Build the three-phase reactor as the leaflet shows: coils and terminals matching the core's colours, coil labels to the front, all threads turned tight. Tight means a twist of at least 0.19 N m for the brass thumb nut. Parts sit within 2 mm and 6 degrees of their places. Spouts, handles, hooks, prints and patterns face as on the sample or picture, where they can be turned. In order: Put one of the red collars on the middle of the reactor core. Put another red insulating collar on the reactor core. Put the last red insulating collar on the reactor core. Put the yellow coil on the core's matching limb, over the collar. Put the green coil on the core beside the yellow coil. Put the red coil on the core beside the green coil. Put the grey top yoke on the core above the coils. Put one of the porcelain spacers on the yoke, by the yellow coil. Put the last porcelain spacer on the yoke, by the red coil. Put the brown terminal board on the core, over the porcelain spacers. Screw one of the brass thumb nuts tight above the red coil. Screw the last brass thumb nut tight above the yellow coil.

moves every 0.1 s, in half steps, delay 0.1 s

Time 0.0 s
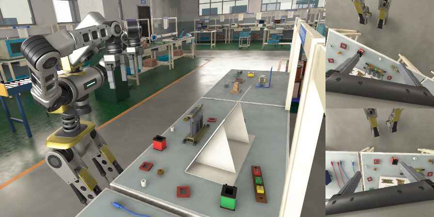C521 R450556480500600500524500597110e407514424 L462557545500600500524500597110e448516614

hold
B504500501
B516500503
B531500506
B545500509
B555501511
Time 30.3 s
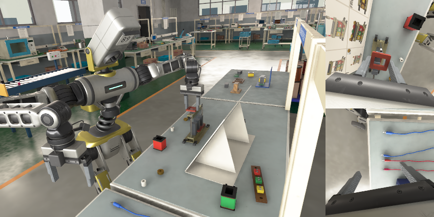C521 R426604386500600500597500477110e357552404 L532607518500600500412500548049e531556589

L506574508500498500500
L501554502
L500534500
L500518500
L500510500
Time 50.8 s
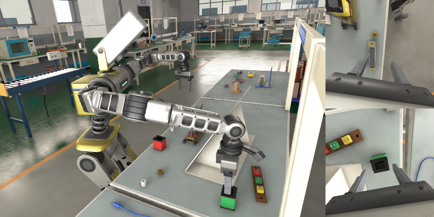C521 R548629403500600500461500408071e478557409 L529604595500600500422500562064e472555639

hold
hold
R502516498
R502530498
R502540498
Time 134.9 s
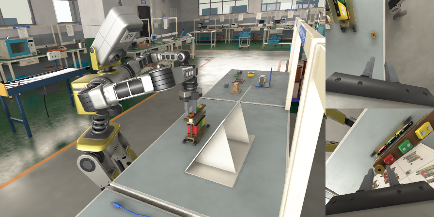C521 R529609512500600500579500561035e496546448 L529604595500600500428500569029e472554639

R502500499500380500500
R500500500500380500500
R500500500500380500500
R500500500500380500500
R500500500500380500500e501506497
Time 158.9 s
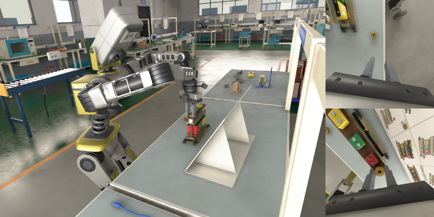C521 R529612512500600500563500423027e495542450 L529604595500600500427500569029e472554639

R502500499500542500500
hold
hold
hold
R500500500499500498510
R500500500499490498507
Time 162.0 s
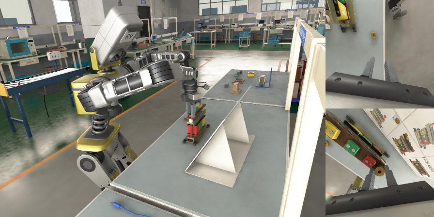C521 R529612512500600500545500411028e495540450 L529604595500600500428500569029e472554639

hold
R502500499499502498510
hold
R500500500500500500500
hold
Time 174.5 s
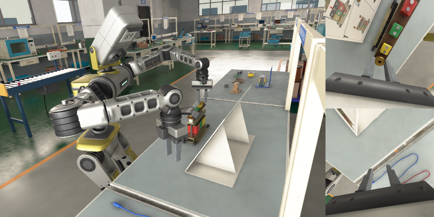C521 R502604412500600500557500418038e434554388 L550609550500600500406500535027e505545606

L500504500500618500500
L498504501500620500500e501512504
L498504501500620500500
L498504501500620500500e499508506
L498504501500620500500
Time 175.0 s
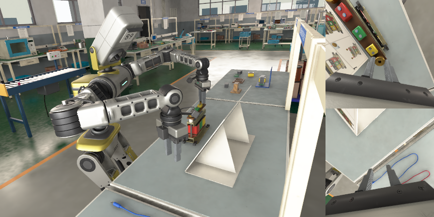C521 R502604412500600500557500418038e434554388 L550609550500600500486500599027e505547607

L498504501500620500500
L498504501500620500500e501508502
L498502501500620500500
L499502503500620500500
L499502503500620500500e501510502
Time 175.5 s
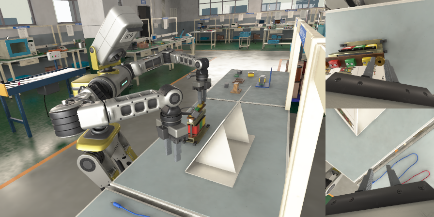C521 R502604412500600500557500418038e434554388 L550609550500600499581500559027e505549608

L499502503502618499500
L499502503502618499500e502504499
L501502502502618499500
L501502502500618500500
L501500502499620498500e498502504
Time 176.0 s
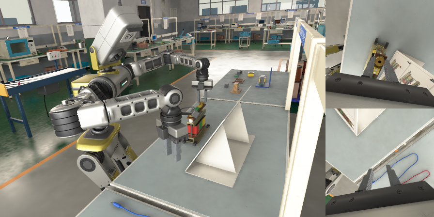C521 R502604412500600500557500418038e434554388 L550609550500600499590500456027e506551608

L501500502499620498500
L501500502499618498500
L501500502499618498500
L501500502499618498500e498502504
L501500502499618498500
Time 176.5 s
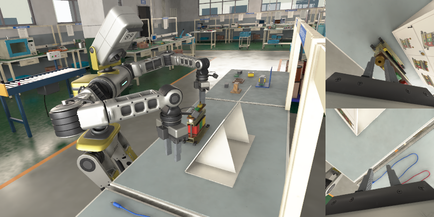C521 R502604412500600500557500418038e434554388 L550609550499600499503499400027e506554608

L501500502499610498510
L501500502500570500508
L500500500500528500500
hold
L499500498500492500500
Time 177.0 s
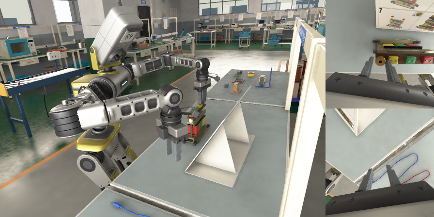C521 R502604412500600500557500418038e434554388 L550609551500600500434500425035e506555608

L500500500500450500500e498494501
L500500500500404500500
L500498500500382500500e497490502
L500500500500378500500
L500500500500378500500
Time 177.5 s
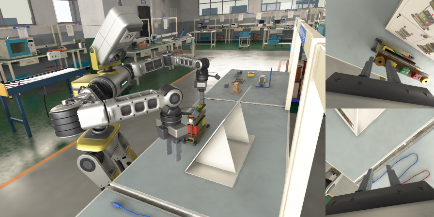C521 R502604412500600500557500418038e434554388 L550609550500600499486499401035e506553608

L500500500501378502500e499490498
L500500500499378503500
L500498500500378500500
L500500500500378500500e501492497
L500500500500378500500
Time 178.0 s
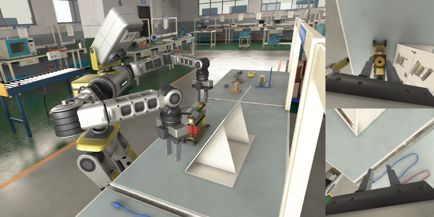C521 R502604412500600500557500418038e434554388 L550609550500600499582500443035e506552608

L500500500501378502500
L500500500501378502500e499490498
L500500500500378500500
L499498498500378500500
L500500500498378501500e499492498
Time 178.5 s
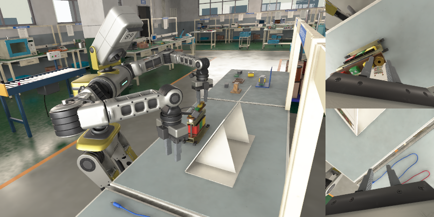C521 R502604412500600500557500418038e434553388 L550608550500600500587500549035e506549607

L500500500498378501500
L500500500500378500500
L500500500501378502500e499488496
L500500500501378502500
L500498500500378500500
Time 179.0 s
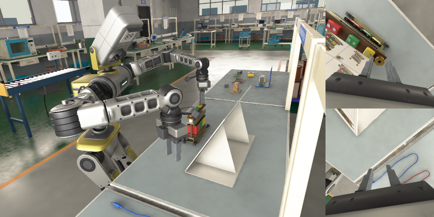C521 R502604412500600500557500418038e434554388 L550609550500600499494501600035e505547607

L498500501500378500500e497488499
L500500500500378500500
L500500500498378501500e498486497
L500500500498378501500
L500500500500378500500
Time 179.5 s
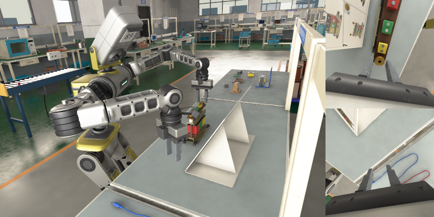C521 R502604412500600500557500418038e434554388 L550608550500600499408500539035e505544606

L500500500501386502500e498486494
L500500500501428502500
L500498500500474500500
L500500500
L500500500500500500500
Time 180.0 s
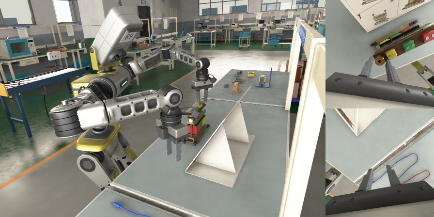C521 R502604412500600500557500418038e434554388 L550608550500600499407499464035e504542605

hold
hold
hold
L500500500502500499482
hold
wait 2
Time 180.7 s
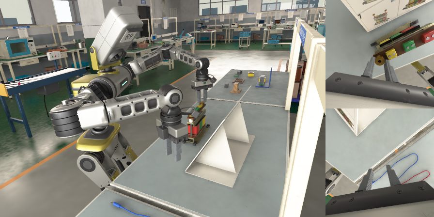C521 R502604412500600500557500418038e434554388 L550608550500600500407500464027e504542605

L499500498500508500500
L499500498500548500500
L499500498500590500500
L498500501500612500500e501510504
L498500501500616500500
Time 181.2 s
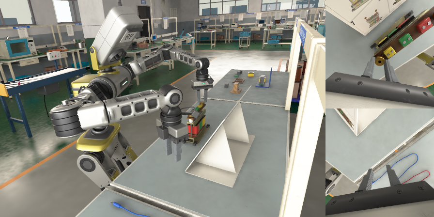C521 R502604412500600500557500418038e434554388 L550608550500600500400500496027e505543606

L500500500500616500500
L500500500500616500500e502510503
L501500502500616500500
L501500502500616500500
L500500500500616500500e501508502
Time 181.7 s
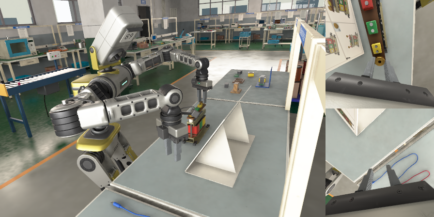C521 R502604412500600500557500418038e434553388 L550608550500600500448500585027e505546607

L500500500500616500500
L500500500500616500500
L500500500500616500500e499506503
L500500500500616500500
L500500500500616500500
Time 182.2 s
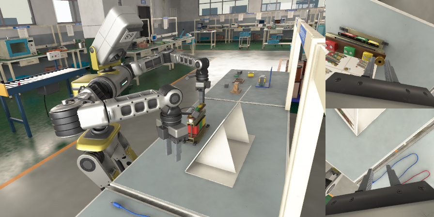C521 R502604412500600500557500418038e434554388 L550608550500600500549500587027e505548607

L500500500500616500500e502504499
L500500500500618500500
L500500500500618500500
L499500498500616500500
L499500498500616500500e502504499
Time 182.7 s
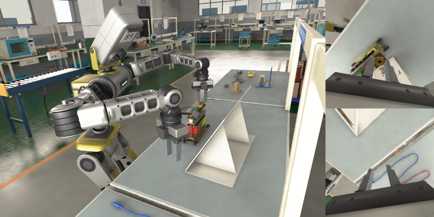C521 R502604412500600500557500418038e434554388 L550609550500600500600500500027e506551608

L499500498500616500500
L499500498500616500500
L499500498500610500510e500502500
L499500498500570500508
L500500500500526500500
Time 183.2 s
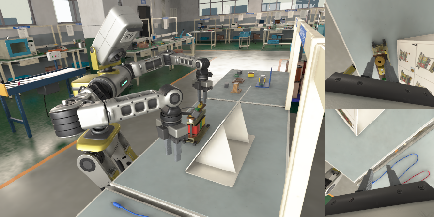C521 R502604412500600500557500418038e434554388 L550609550500600500550500414037e506552608

hold
L500502500500492500500
L500500500500452500500
L500500500500410500500
L500500500500388500500e498494501
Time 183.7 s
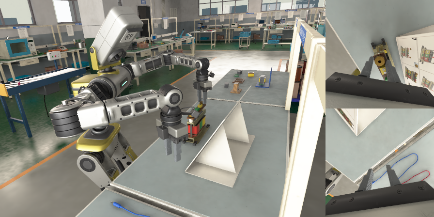C521 R502604412500600500557500418038e434554388 L550609550500600500552500415035e506552607

L500500500500384500500
L500500500500384500500e499490498
L500500500500384500500
L500498500500384500500
L500500500500384500500e499490498
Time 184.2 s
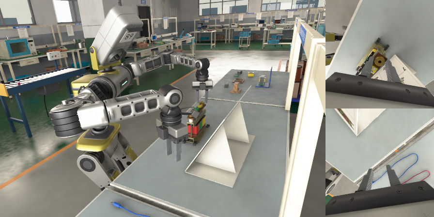C521 R502604412500600500557500418038e434554388 L550609550500600500600500502035e506550607

L500500500500384500500
L500500500500382500500
L500500500500382500500e499492498
L500500500500384500500
L500498500500384500500
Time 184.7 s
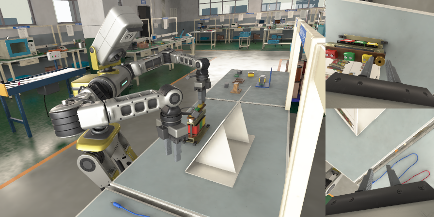C521 R502604412500600500557500418038e434554388 L550609550500600500546500589035e506549607

L498502501500384500500e497488499
L500500500500384500500
L500498500500384500500
L500500500500384500500e497490499
L500502500500384500500
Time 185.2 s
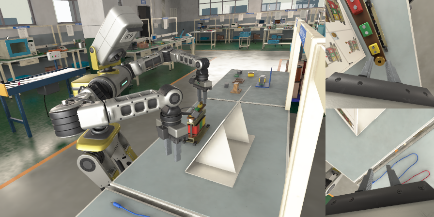C521 R502604412500600500557500418038e434554388 L550609550500600500446500584035e505546606

L500500500500384500500
L500500500500382500500e498486497
L500500500500382500500
L499500498500392500500
L500500500500432500500
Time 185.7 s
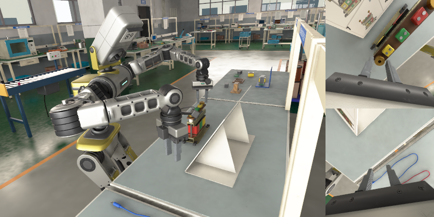C521 R502604412500600500557500418038e434553388 L550609550500600500400500492035e505543606

L500500500500474500500
hold
hold
L500500500500500500482
hold
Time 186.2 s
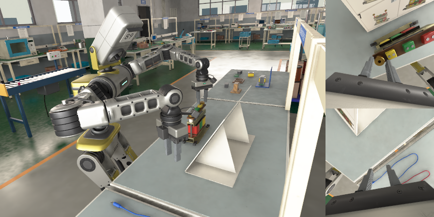C521 R502604412500600500557500418038e434553388 L549609550500600500407500463035e505543606

hold
hold
L500500500500508500500
L500500500500548500500e500502500
L500500500500590500500
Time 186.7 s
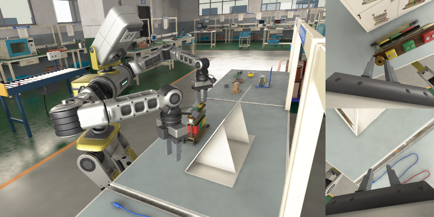C521 R502604412500600500557500418038e434553388 L550609550500600500405500468027e505543606

L500500500500612500500e501508502
L500500500500616500500
L500500500500616500500
L500500500500616500500e501510504
L500500500500616500500
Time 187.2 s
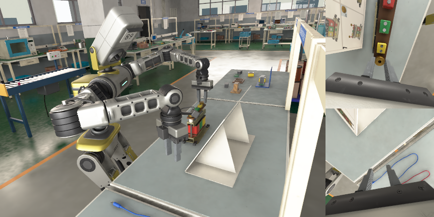C521 R502604412500600500557500418038e434554388 L550609550500600500423500563027e505545606

L500500500500616500500
L500500500500616500500e499506503
L500500500500618500500
L500500500500618500500
L500500500500616500500e501506502
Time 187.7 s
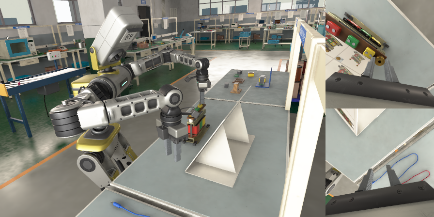C521 R502604412500600500557500418038e434554388 L550609550500600500518500598027e505548607

L500500500500616500500
L500500500500616500500
L500500500500616500500e499506503
L500500500500616500500
L500500500500618500500
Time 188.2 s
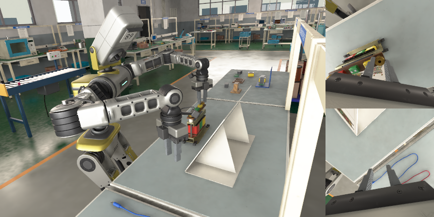C521 R502604412500600500557500418038e434554388 L550609550500600500595500533027e506550607

L500500500500618500500e502504499
L500500500500616500500
L500500500500616500500
L500500500500616500500
L500500500500608500510e500502500
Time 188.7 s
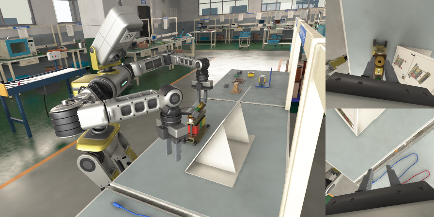C521 R502604412500600500557500418038e434554388 L550609550500600500574500433027e506552608

L500500500500570500507
hold
hold
L500500500500492500500
L500500500500454500500
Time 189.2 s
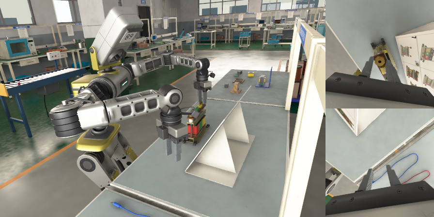C521 R502604412500600500557500418038e434554388 L550609550500600500542500409034e506552608

L500500500500410500500
L500500500500388500500e498494501
L500500500500384500500
L499500498500384500500e499488498
L498502501500384500500
